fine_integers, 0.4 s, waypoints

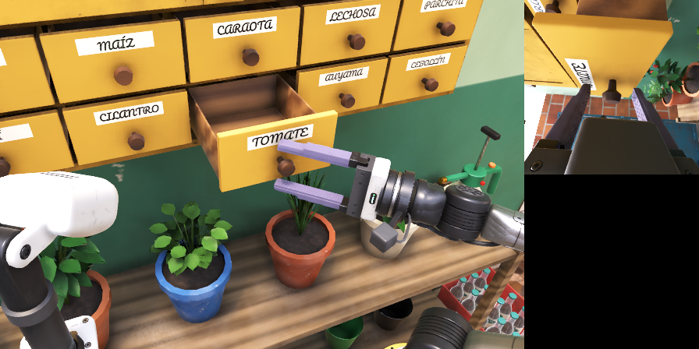R 201 201 1296, 68 73 2, -1 4 -100, 58. Camera -232 421 1662, 72 -31 -62, -38 -93 2
20067,20051,129623,-14595,5943,-5656,5817

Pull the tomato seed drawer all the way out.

18273,18192,129379,-14589,5918,-5678,8000
